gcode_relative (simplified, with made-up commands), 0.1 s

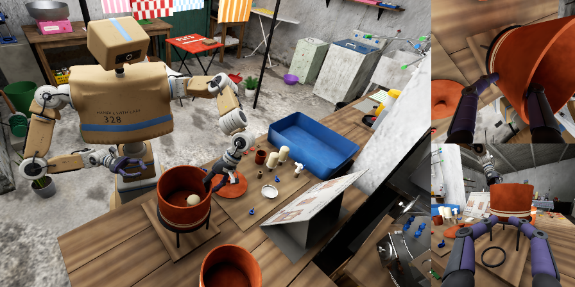R 355 22 192, 68 71 17, 73 -69 -2, 18, tips 0 -17 146, 0 17 146. L 539 252 221, 3 -45 -89, 5 -89 45, 3, tips 0 6 144, 0 -14 147. Base. Camera 1032 44 907, -70 30 -65, 33 94 9

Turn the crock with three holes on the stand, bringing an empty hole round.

T1 G91 G1 X0.0 Y0.0 Z0.0 A0.0 B0.0 C0.0 S17.8
T2 G91 G1 X0.0 Y0.0 Z0.0 A2.4 B-0.4 C0.0 S0.0
